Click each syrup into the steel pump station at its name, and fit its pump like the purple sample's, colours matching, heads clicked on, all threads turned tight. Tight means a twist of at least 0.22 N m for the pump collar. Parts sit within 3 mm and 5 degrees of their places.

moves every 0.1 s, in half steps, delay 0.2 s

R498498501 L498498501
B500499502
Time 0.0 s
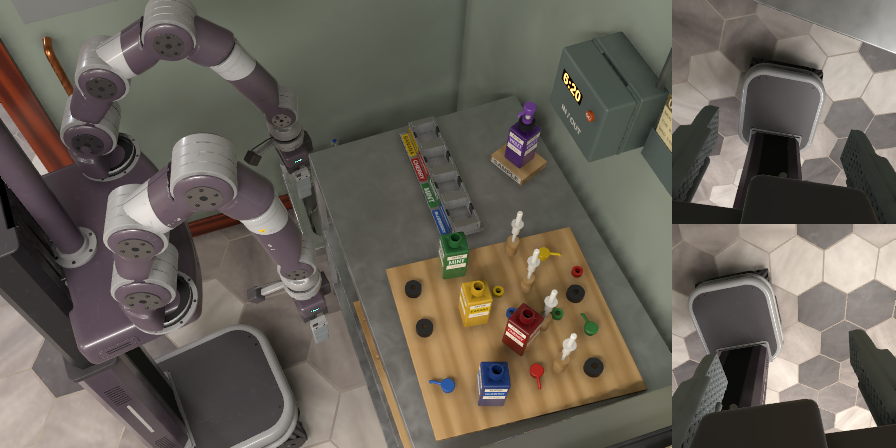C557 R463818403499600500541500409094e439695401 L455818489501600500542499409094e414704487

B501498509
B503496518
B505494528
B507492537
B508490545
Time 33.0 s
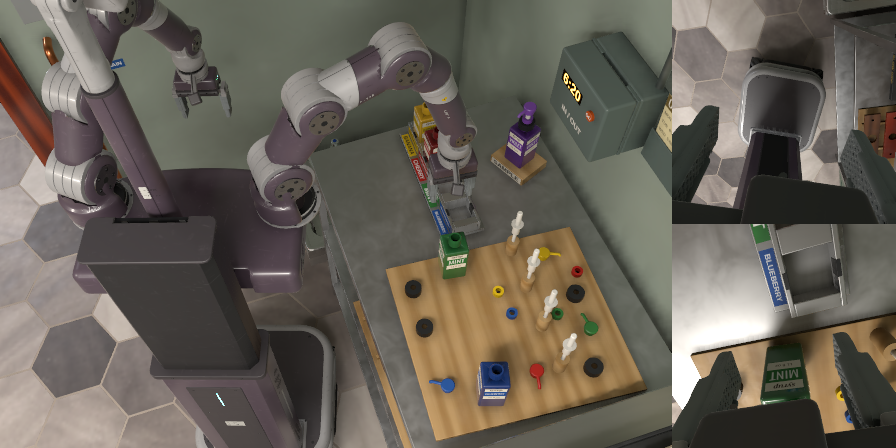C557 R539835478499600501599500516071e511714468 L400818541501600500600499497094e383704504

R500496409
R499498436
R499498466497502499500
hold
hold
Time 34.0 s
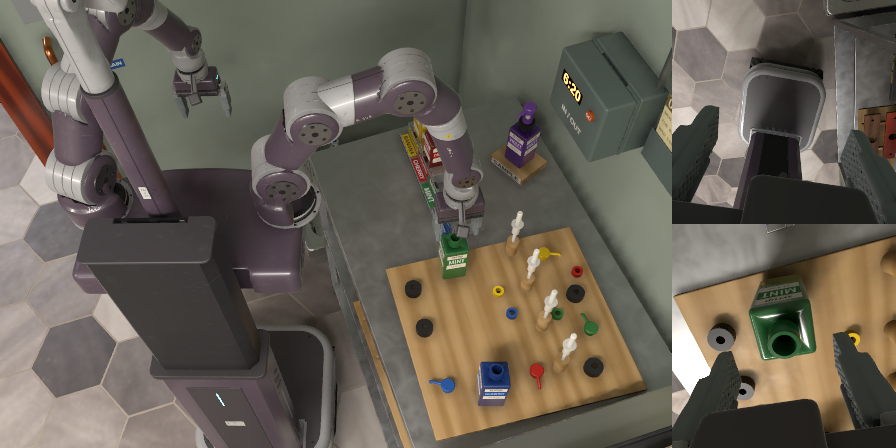C557 R540837459499600500599501514071e514715456 L400818541501600500600499497094e383704504

R497550499
R497542499
R497532499
R497522499
hold
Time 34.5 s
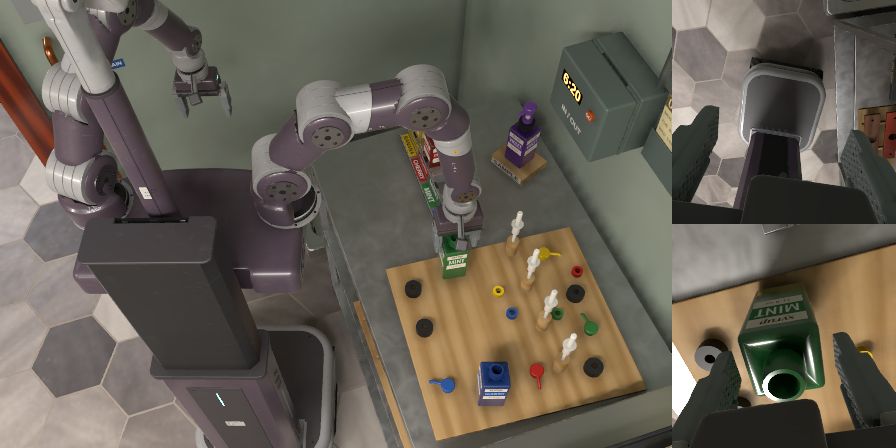C557 R540849459499600500599501514071e519725456 L400818541501600500600500497094e383704504

R499500498
hold
hold
R497498499500500500474
hold
hold
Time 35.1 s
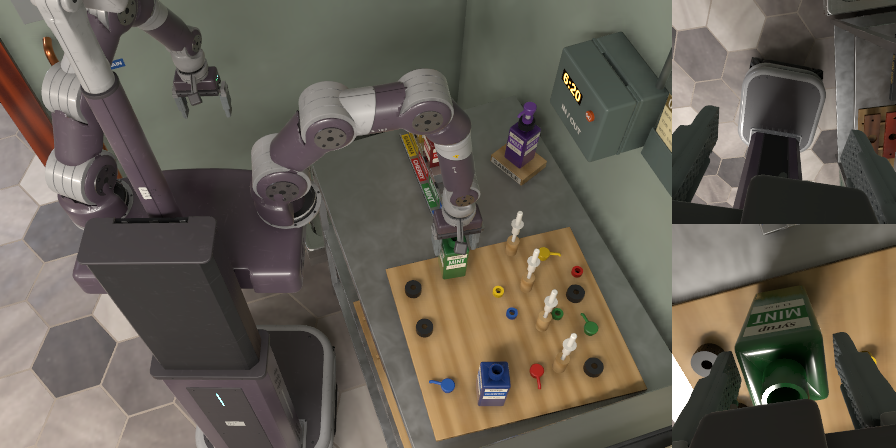C557 R540851459499600500599501514070e520726456 L400818541500600500600500497094e383704504

hold
R499496498
R498486501
R498470508
R500448528502498499500
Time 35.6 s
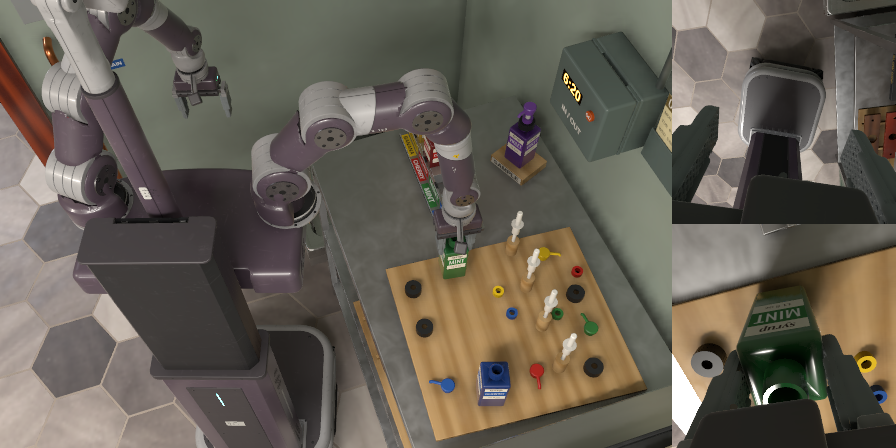C557 R540850459499600500599501514054e519726456 L400818541500600500600500497094e383705504

R500434551502496499500
R502440575500496500500
R503456596500494500500
R505476608500494500500
R506486613502494499500
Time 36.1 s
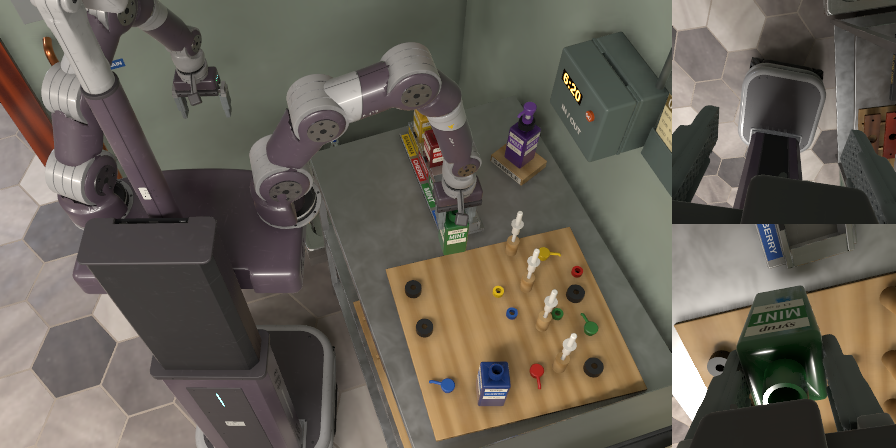C557 R540838474499600500599501517054e513716466 L400818541500600500600500497094e383704504

R505492615502494499500
R504492614502494499500
R501494608502494499500
R502494598502494499500
R502494575
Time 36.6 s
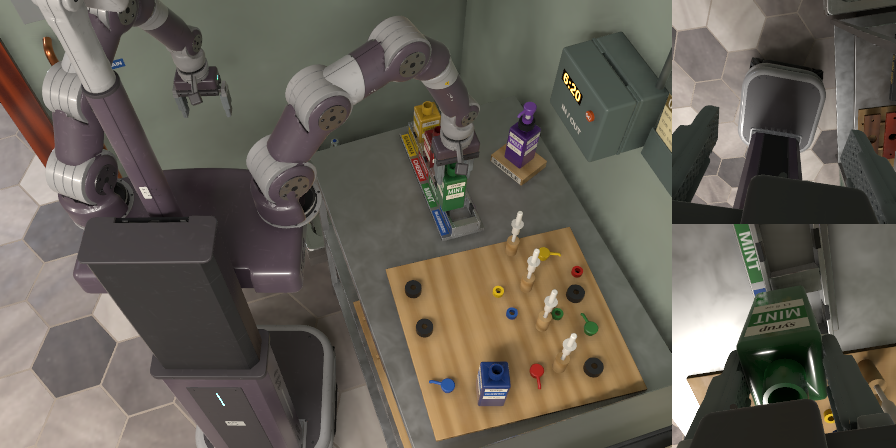C557 R541836503499600499598501522054e510719483 L400818541500600500600500497094e383704504

R502494547502498499500
R500494521502498499500
hold
R497494499
hold
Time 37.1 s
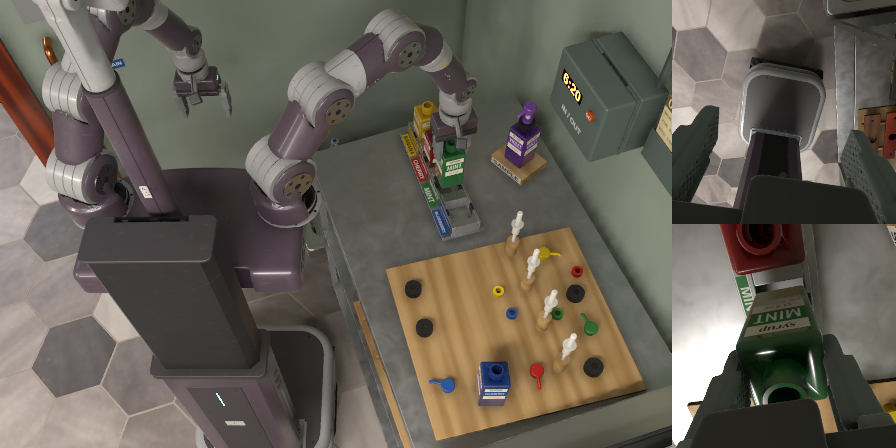C557 R542836514499600500597501524055e509722489 L400818541500600500600500497094e383704504

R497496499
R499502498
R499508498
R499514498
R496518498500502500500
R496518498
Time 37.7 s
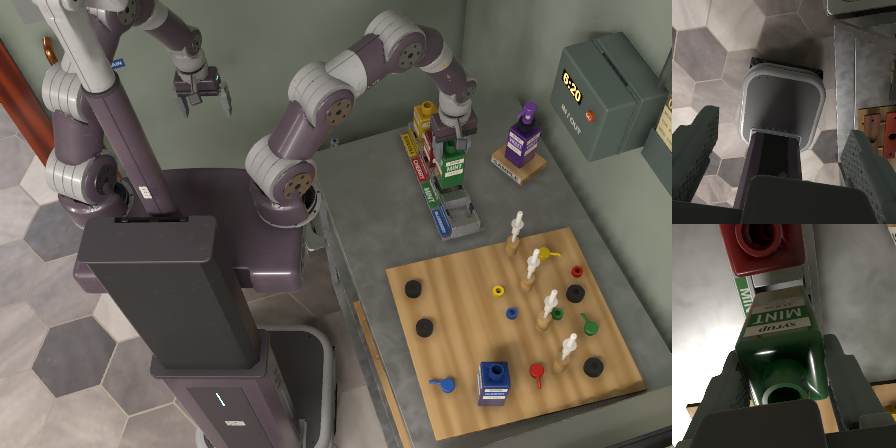C557 R542838514499600500597501524055e509724490 L400818541500600500600500497094e383704504

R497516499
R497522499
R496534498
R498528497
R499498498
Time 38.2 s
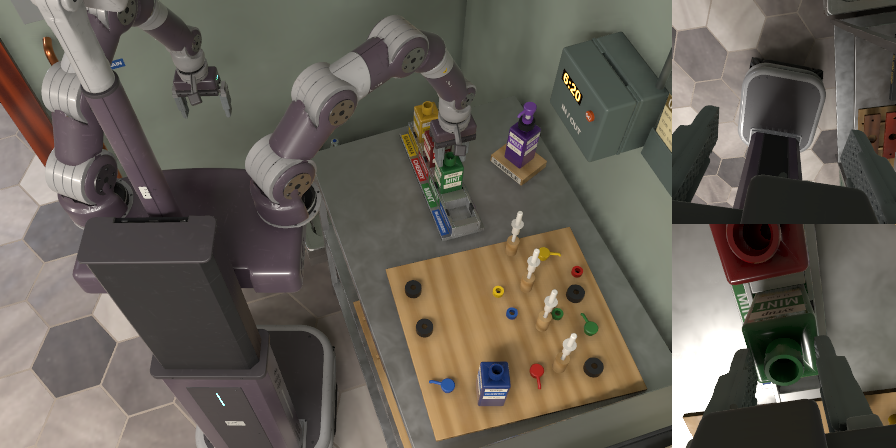C557 R542844514499600500597501524046e511729491 L400818541501600500600499497094e383704504

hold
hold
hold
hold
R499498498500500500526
